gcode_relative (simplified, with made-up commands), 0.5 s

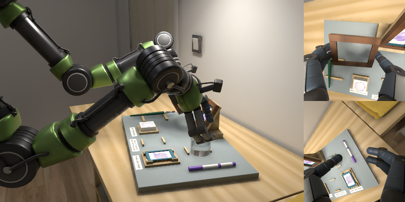R 641 -189 1021, 50 3 -87, -42 -86 -27, 54, tips 0 -36 133, 12 35 135, -12 35 135. L 696 216 965, 31 15 -94, 1 -99 -15, 99, tips 0 57 145, 12 -59 147, -12 -59 146. Base. Camera 384 -812 1310, 17 94 -30, 98 -18 -2

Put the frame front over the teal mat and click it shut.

T1 G91 G1 X0.1 Y-0.3 Z-0.1 A0.0 B0.0 C0.0 S53.8
T2 G91 G1 X-11.7 Y-21.3 Z13.8 A9.7 B-8.2 C-17.1 S84.1
